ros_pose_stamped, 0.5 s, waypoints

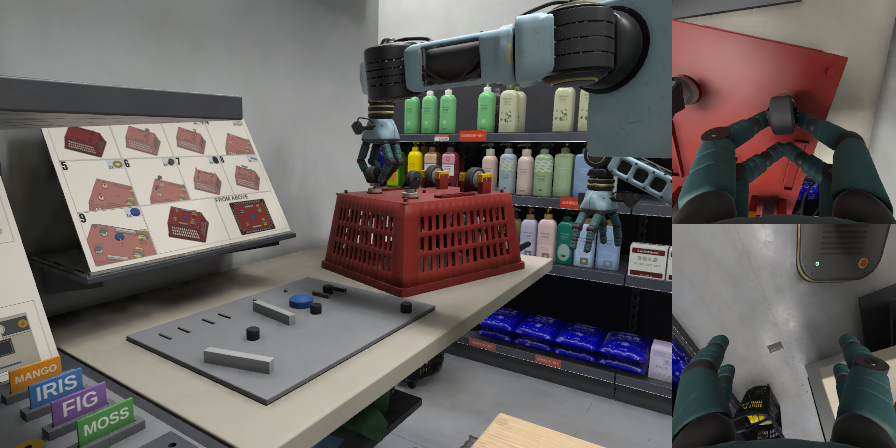R 334 -302 46, 0 0 -100, 0 100 0, 112, tips 19 -66 131, 19 66 131, -19 66 131, -19 -66 131. L 575 191 217, 0 0 -100, 97 23 0, 19, tips 18 17 130, 19 -18 130, -19 -4 126, -19 5 126. Base. Camera -363 887 303, 84 -51 -17, -52 -85 0
right_pose: {position: {x: 0.3338, y: -0.3018, z: 0.0462}, orientation: {x: 0.000, y: -1.000, z: 0.000, w: 0.001}}
right_gripper: {position: 0.1117}
right_thumb: {thumb_x: 0.0186, thumb_y: -0.0658, thumb_z: 0.1312}
right_index: {index_x: 0.0186, index_y: 0.0657, index_z: 0.1312}
right_middle: {middle_x: -0.0186, middle_y: 0.0657, middle_z: 0.1312}
right_ring: {ring_x: -0.0186, ring_y: -0.0657, ring_z: 0.1312}
left_pose: {position: {x: 0.5753, y: 0.1913, z: 0.2169}, orientation: {x: -0.622, y: -0.783, z: 0.000, w: 0.000}}
left_gripper: {position: 0.0186}
left_thumb: {thumb_x: 0.0181, thumb_y: 0.0170, thumb_z: 0.1298}
left_index: {index_x: 0.0186, index_y: -0.0178, index_z: 0.1302}
left_middle: {middle_x: -0.0186, middle_y: -0.0045, middle_z: 0.1257}
left_ring: {ring_x: -0.0186, ring_y: 0.0052, ring_z: 0.1259}
base: {forward: 0.0000, left: 0.0000, turn_left: 0.000}

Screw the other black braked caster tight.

right_pose: {position: {x: 0.3337, y: -0.3019, z: 0.0463}, orientation: {x: 0.000, y: -1.000, z: -0.001, w: 0.001}}
left_pose: {position: {x: 0.5553, y: 0.1980, z: 0.2171}, orientation: {x: -0.945, y: -0.326, z: 0.000, w: 0.001}}
left_gripper: {position: 0.0036}
left_thumb: {thumb_x: 0.0182, thumb_y: -0.0108, thumb_z: 0.1157}
left_index: {index_x: 0.0186, index_y: 0.0231, index_z: 0.1032}
left_middle: {middle_x: -0.0186, middle_y: 0.0212, middle_z: 0.1073}
left_ring: {ring_x: -0.0186, ring_y: -0.0203, ring_z: 0.1079}
base: {forward: 0.0001, left: 0.0001, turn_left: 0.000}
